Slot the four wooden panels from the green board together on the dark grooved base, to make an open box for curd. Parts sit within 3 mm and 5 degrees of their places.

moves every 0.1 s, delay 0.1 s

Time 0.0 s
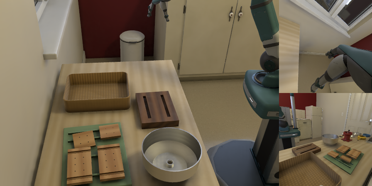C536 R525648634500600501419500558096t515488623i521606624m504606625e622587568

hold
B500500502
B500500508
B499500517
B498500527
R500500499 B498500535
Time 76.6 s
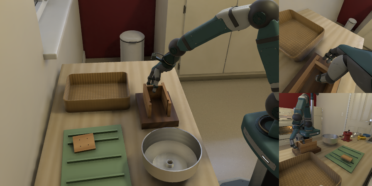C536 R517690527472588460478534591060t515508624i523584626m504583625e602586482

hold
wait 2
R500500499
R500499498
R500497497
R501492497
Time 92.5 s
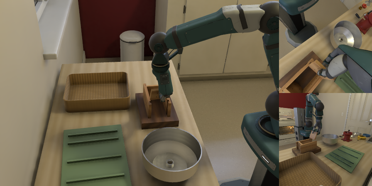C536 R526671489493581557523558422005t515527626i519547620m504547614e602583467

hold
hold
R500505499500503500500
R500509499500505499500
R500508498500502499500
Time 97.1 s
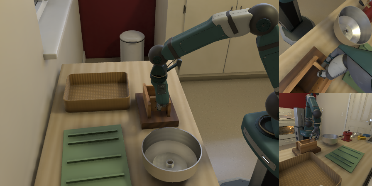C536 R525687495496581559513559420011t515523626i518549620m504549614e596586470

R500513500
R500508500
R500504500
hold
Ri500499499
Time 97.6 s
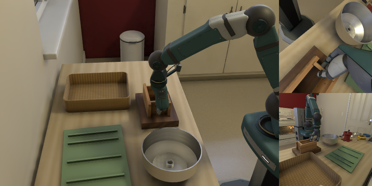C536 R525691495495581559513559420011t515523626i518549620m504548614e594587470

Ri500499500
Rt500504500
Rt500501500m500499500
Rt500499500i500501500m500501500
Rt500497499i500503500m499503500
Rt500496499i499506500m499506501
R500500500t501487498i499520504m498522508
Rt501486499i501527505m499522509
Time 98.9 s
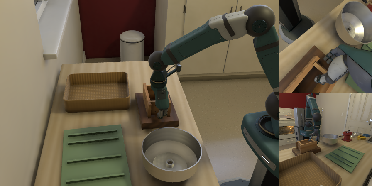C536 R525691495496581559513559420059t515508624i520582625m503581625e594587470

hold
R500500501m500501500
R500499502
R499498503
R499495503
R500489502
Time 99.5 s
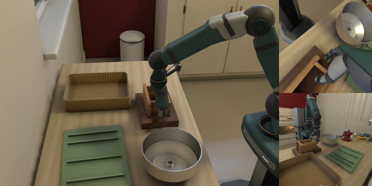C536 R525691496496581559513559420060t515509624i521584625m504584625e594587470

R500481502
R501471501
R503462499500502501500
R511454496501506505500
R521449492502512509500
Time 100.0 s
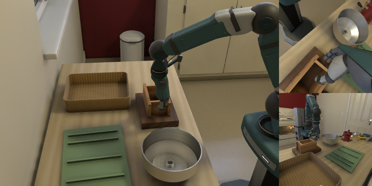C536 R526676496495580559511559420060t515509624i521584625m504584625e604583468

R537455487502519515500
R546466485502523519500
R544476486500522519500
R535482488499518516500
R522488491498512510500
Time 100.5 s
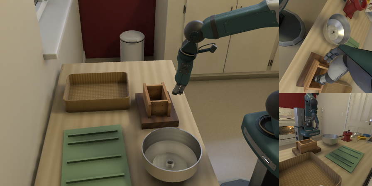C536 R545657490493577563465558426060t515509624i521584625m504584625e642578460

R512492495499507505500
R505497498499504502500
hold
hold
hold
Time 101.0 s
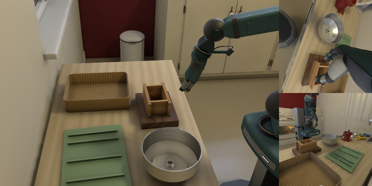C536 R550654488493578563454553429060t515509624i521584625m504584625e649579458

hold
hold
hold
hold
hold
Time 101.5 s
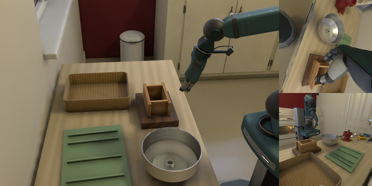C536 R550654488493578563454553429060t515509624i521584625m504584625e649579458

hold
hold
hold
hold
hold
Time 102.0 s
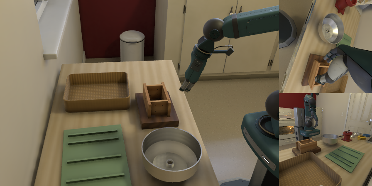C536 R550654488493578563454553429060t515509624i521584625m504584625e649579458

done
